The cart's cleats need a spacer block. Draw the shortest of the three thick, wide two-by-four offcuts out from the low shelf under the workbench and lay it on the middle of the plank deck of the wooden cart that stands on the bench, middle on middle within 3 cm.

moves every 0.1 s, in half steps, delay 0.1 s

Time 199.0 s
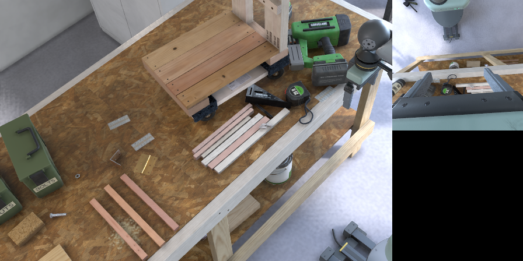C553 R585770474500600500427500431110e652757434

hold
B505500500
B515500500
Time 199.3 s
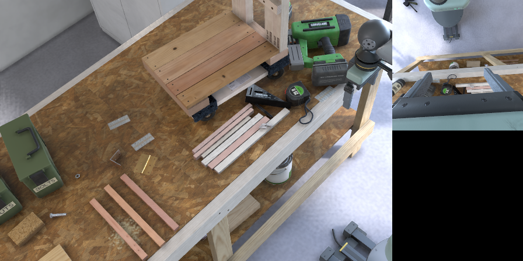C553 R585770474500600500427500431110e652757434

B523500500
B521500500
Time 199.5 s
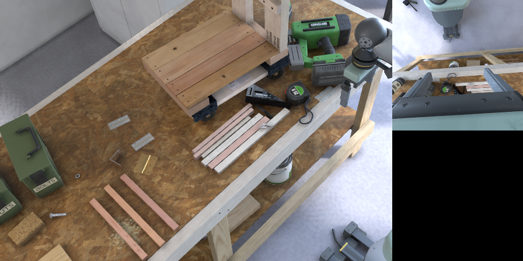C553 R582770477500600500427500431110e650757436

B510500500
hold
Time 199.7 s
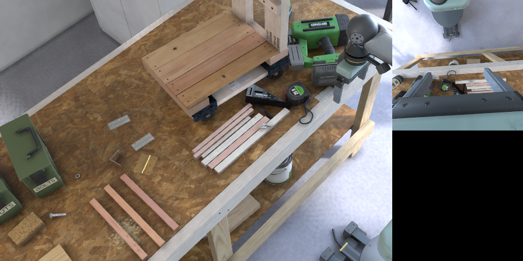C553 R579771481500600500427500431110e647757440

hold
hold
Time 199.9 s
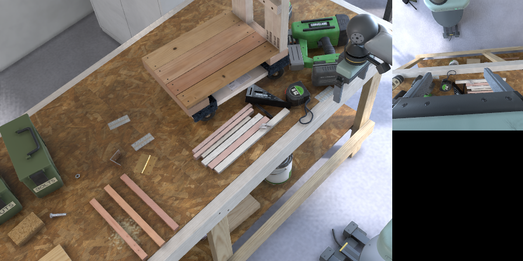C553 R579770480500600500427500431110e646757441

hold
hold
R500502500
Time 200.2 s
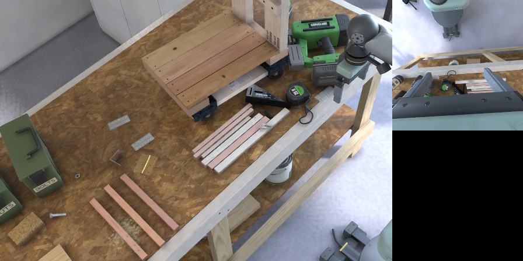C553 R579770480500600500427500431110e647757440

R500510500e500510500
R500520500e500522500
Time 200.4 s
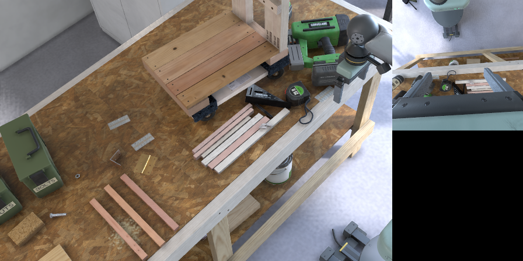C553 R579771480500600500427500431110e647757440

R500528500e499530502
R500536500e500536500
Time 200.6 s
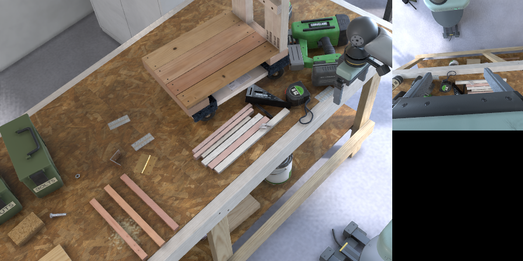C553 R579774480500600500427500431110e647761440

R500544500e501540498
R500550500e505540497
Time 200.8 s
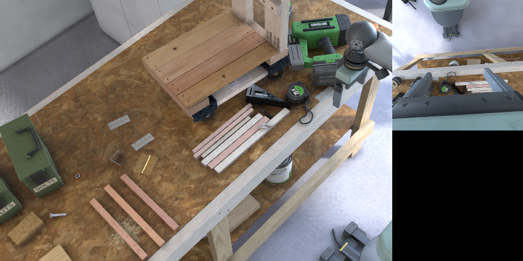C553 R580777480500600500427500431110e647764440

R500546500e502540497
R500542500e501540498
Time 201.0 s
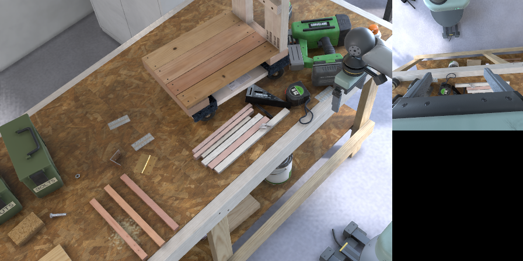C553 R579783480500600500427500431110e647768440

R498540499e500540500
R500538500e499540502
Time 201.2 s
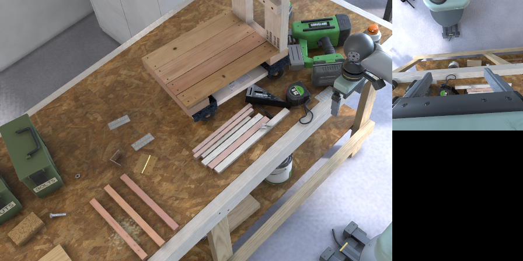C553 R579788480500600500427500431110e647773440

R500538500e500540500
R502540501e501540498
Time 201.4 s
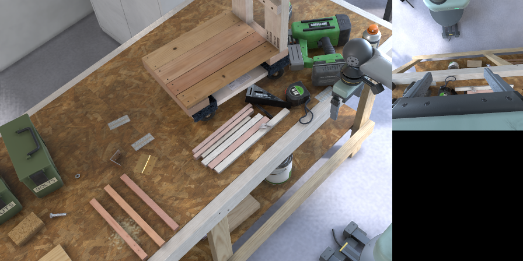C553 R579792480500600500427500431110e647777440

R501540498e500540500
R500540500e500540500
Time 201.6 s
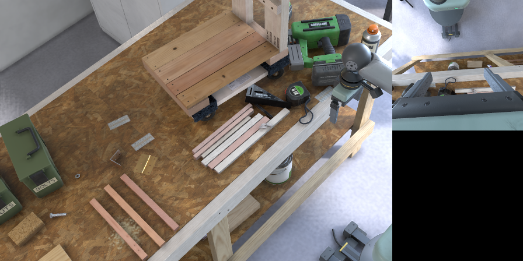C553 R579797480500600500427500431110e647782440

R500538500e500540500
R500540500e500540500
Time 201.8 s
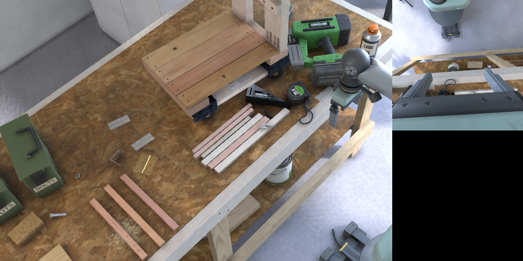C553 R579801480500600500427500431110e648786440

R500538500e499540502
R500538500e500540500
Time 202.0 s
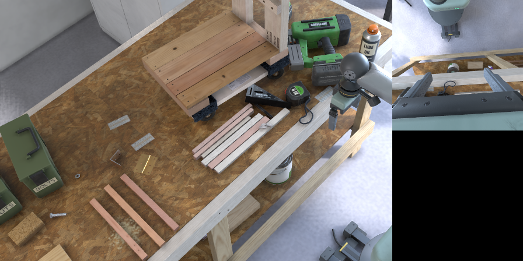C553 R579806480500600500427500431110e648791440

R500540500e500540500
R500542500e500540500
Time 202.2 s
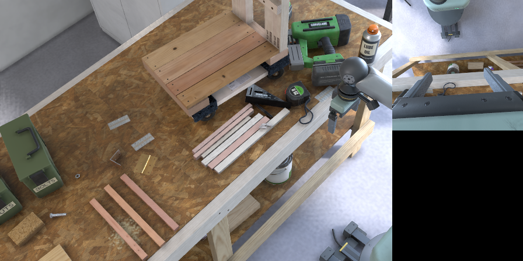C553 R579810480500600500427500431110e647795440

R500540500e500540500
R500538500e500540500
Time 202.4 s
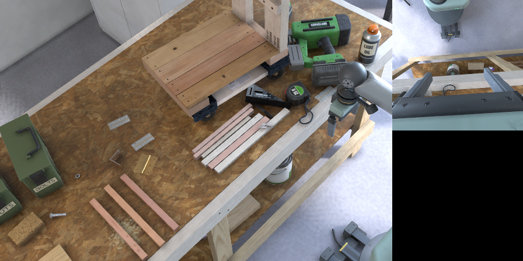C553 R579816480500600500427500431110e647802440

R500538500e500540500
R500538500e499540502
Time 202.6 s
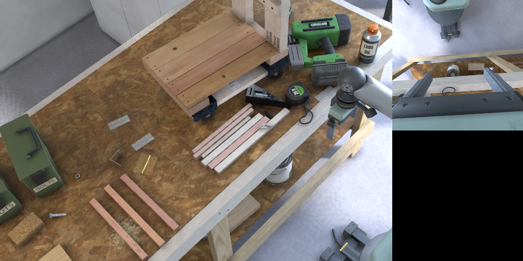C553 R579819480500600500427500431110e647804440

R500538500e499540502
R500538500e499540502
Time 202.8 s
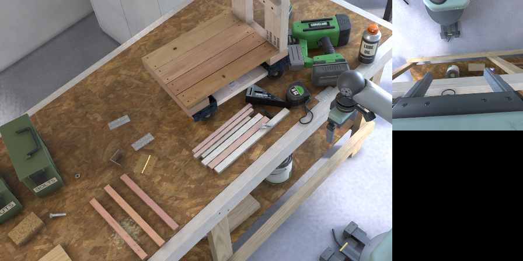C553 R579823480500600500427500431110e647808440

R500534500e496540502
R500524500e495536503
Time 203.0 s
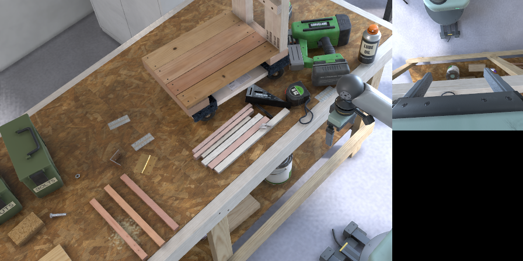C553 R579828480500600500427500431110e647813440

R500514500e498522503
Re499508502
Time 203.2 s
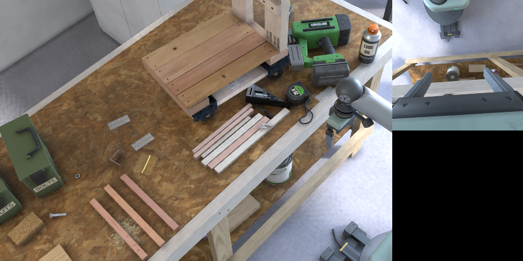C553 R579831480500600500427500431110e647818440

hold
hold
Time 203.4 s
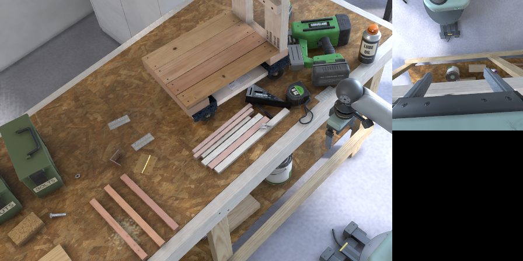C553 R580831480500600500427500431110e647818440

hold
R495530493497508500500
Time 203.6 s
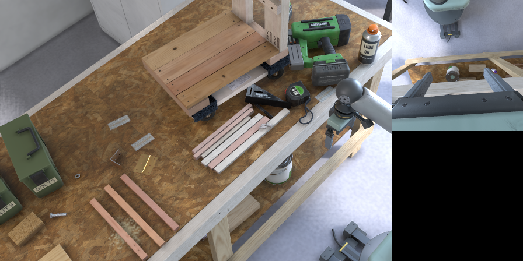C553 R579831480500600500427500431110e646818440

R490560487493516499500
R485582483489520501500
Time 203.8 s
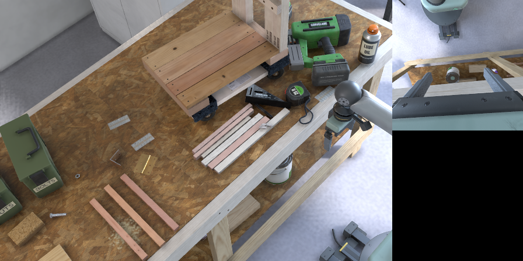C553 R579836479500600498424499435110e647818440

R482594481489524501500
R482600478489528501500
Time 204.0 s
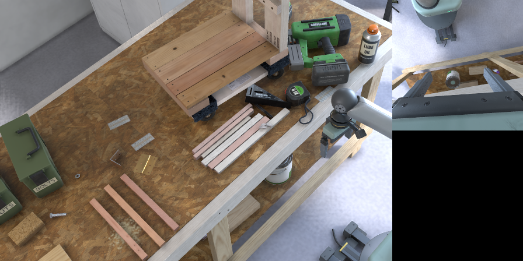C553 R577845478499600494419496441110e650818438

R480600477486528502500
R482600478486528502500
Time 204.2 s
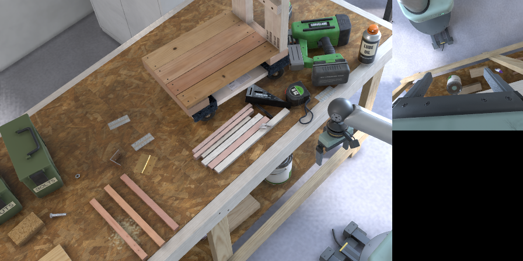C553 R575857475498599489413493451110e652817436

R482600478486528502500
R482600478486530502500
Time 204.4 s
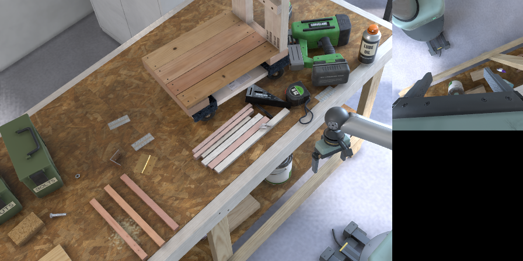C553 R573868472496599484408490461110e652817436

R481600479486530502500
R481600479486530502500
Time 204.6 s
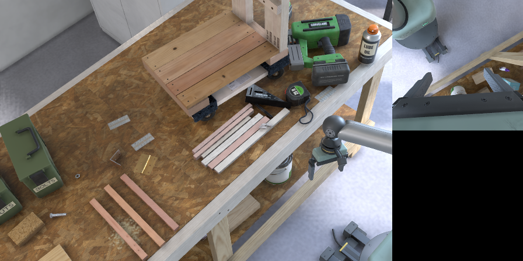C553 R571879470494598479405488473110e652817436

R481598479486530502500
R479598478486530502500
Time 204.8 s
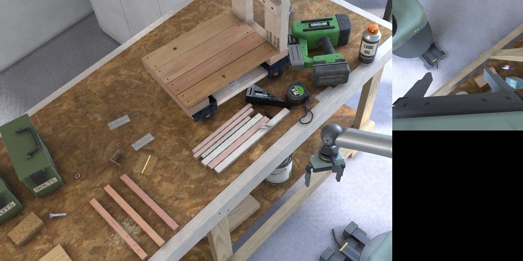C553 R568891468491596475402486485110e651817437

R479600478486530502500
R481600479486530502500
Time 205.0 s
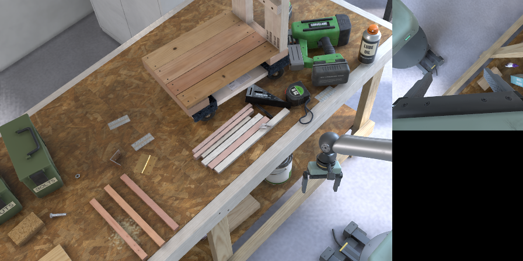C553 R566902465487595471401486497110e649818439

R479600481486532502500
R479598481486532502500
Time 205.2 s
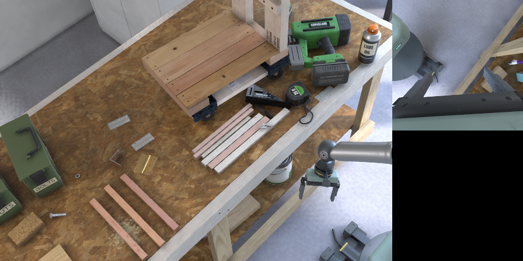C553 R564913463483593467402485510110e645818441

R481598479486530502500
R478600480486530502500
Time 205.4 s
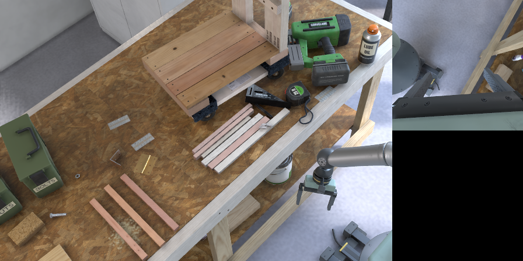C553 R561924461478591464404486523110e641820445

R476600481486530502500
R477598484486530502500
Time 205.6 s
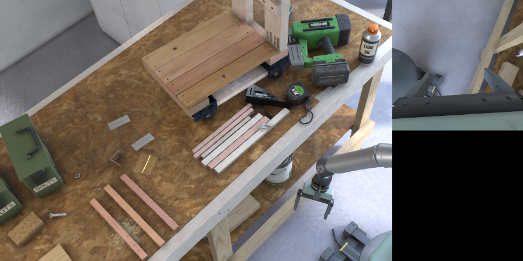C553 R558938458473588462408488538110e632823452

R472598488487528500500
R465596495489528501500
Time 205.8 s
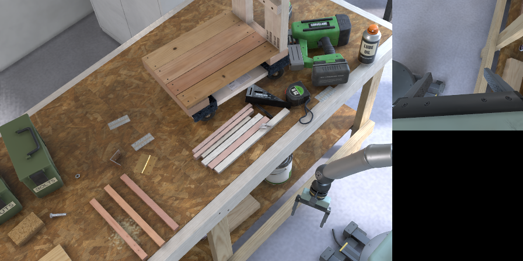C553 R556947457469587461412489546110e629825455

R459594501488528503500
R451590507488526503500
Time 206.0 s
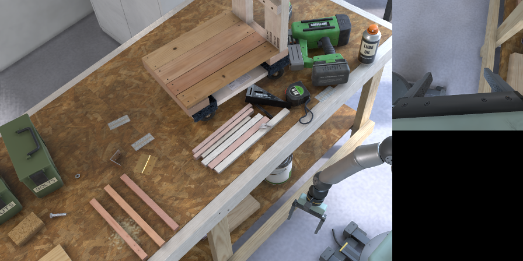C553 R552958456465585460417492556110e622831462

R444586517489524501500
R436578526492520501500
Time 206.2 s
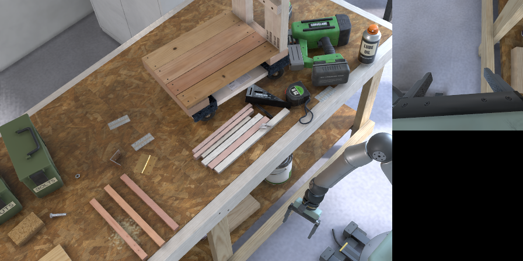C553 R546968457460583460423494564110e615838471

R428568533492518501500
R424558542493516502500
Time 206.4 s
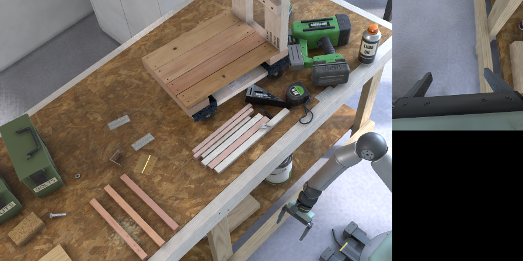C553 R537978461457581460430498571110e606851481

R420550549495512503500
R418538555496510502500
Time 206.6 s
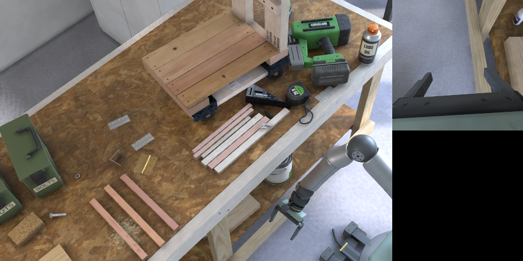C553 R530983465455580460432499574110e603856482

R417528559497508500500
R415518563
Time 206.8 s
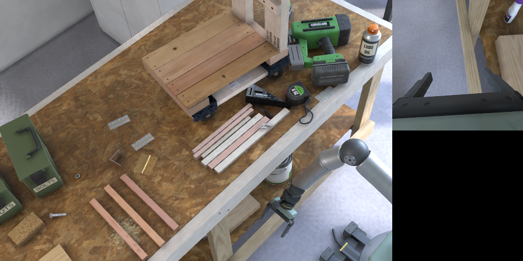C553 R521987472453579460435500576110e597863483

R415514565499504502500
R418508565
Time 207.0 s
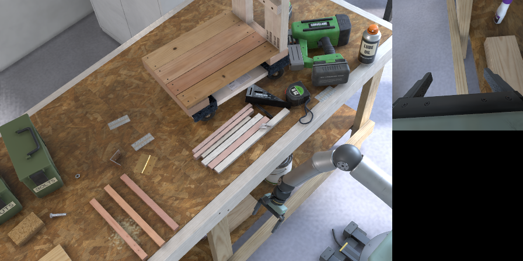C553 R510989480453579460437501577110e590873482

R419504566
R421500565
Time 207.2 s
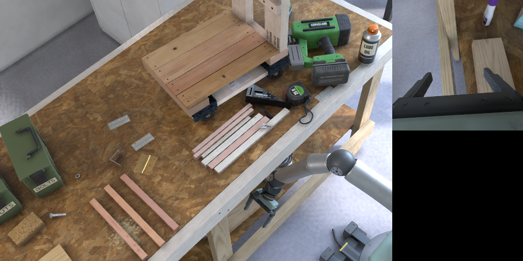C553 R503990486452579460437501577110e587876482

R426502561
R439500548502500501500
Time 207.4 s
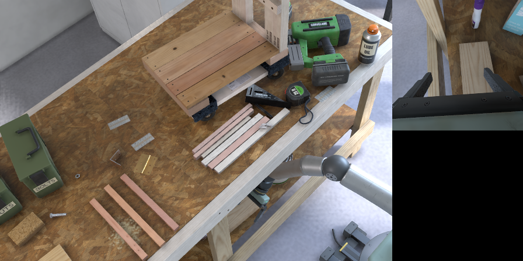C553 R494990493453579460437501577110e584884481

R457500535
R477500520
